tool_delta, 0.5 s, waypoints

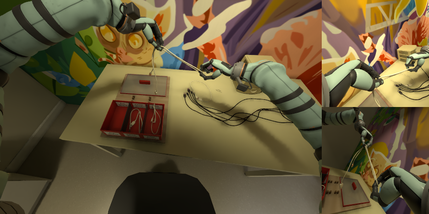R 165 316 364, -62 77 16, -50 -54 68, 0, tips 12 37 91, 16 42 92, 5 38 52. L -8 203 379, 48 88 -9, -40 12 -91, 0, tips 19 -36 104, 18 -48 106, 4 -43 102. Base. Head 2 44. Camera 533, -1 84 55, 100 1 0

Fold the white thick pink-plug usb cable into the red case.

R500500500500500500519t490478511i501516509m500500500 L500500499t499500500i499507497m500500500 B500500500 E499499
